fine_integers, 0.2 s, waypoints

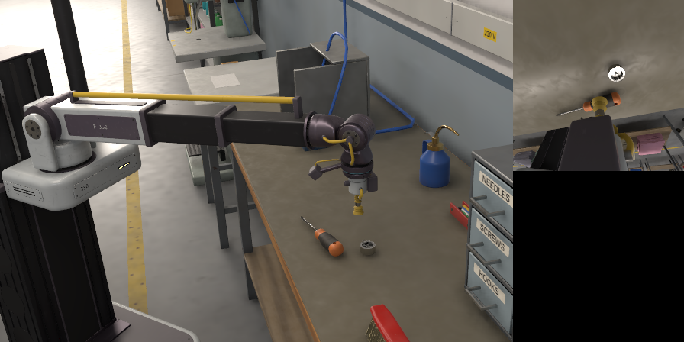R 898 105 83, 0 0 -100, 70 -71 0, 40. Camera 1470 -1043 795, -54 73 -42, 83 56 -9
89769,10482,8253,29079,11870,-64,4000

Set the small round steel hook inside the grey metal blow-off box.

91857,8269,6753,29236,11501,31,4000
